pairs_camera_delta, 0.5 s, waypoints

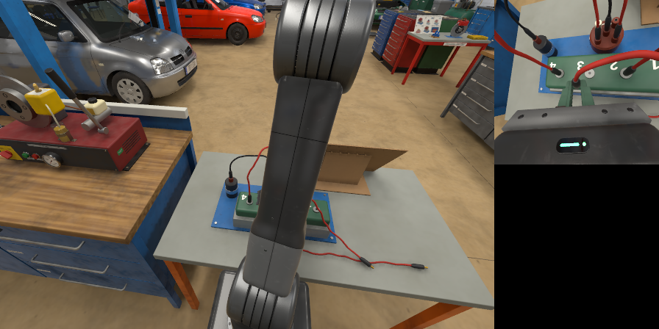R 75 134 777, -15 22 96, 98 15 11, 14. Base. Camera 802, 0 -75 -67

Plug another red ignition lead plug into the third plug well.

position x=+22 y=-14 z=+31 rotation rx=+5.2 ry=+1.5 rz=-12.6 grip=-14 | base forward=+0 left=+0 turn_left=+0.0
